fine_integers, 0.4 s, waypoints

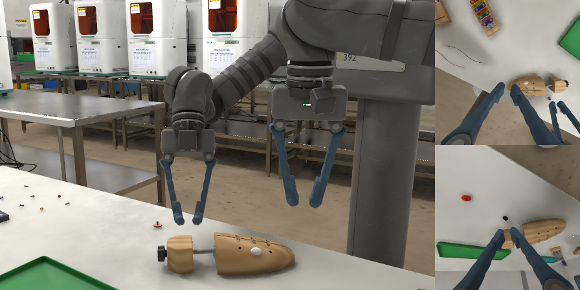R 593 -23 855, 29 41 -87, -81 59 0, 14. L 521 180 940, -2 -1 -100, 65 -76 0, 15. Camera 975 562 1160, -59 -77 -24, -79 61 0
59300,-2287,85514,-12079,23678,3251,1412,52066,18000,94023,29390,10960,-281,1500

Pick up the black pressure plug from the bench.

59157,-2258,83906,-16573,21278,4423,1812,52067,17991,94018,29400,10947,-265,1556
